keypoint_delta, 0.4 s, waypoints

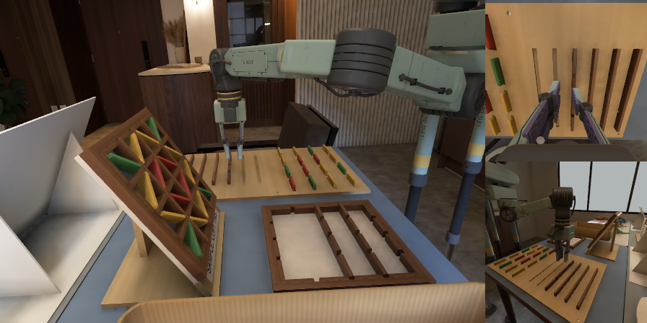R -41 287 778, 1 100 0, -100 1 -2, 21. Base. Camera 354, -2 38 92, 100 5 0

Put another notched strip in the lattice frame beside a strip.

R484517529498501502498500501 B500500500
